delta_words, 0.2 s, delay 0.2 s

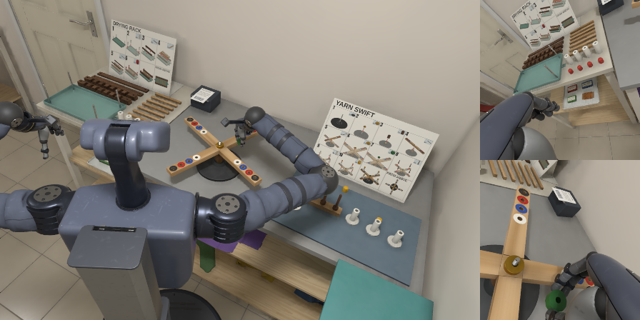R 60 859 1003, 0 100 0, -22 0 98, 21, tips 15 28 124, 23 64 126, 6 63 125, -10 43 56, -22 42 51. L -581 766 831, 0 100 0, -1 0 -100, 96, tips 15 12 123, 21 -106 124, 4 -106 125, -13 -107 122, -28 -104 102. Base. Camera 1009, 5 69 72, 100 -7 0

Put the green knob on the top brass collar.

R left 72 up 14 away 8 ccw 11 close 15t503521494i498488496m500491497r500500500l500500500 L right 0 B500500500
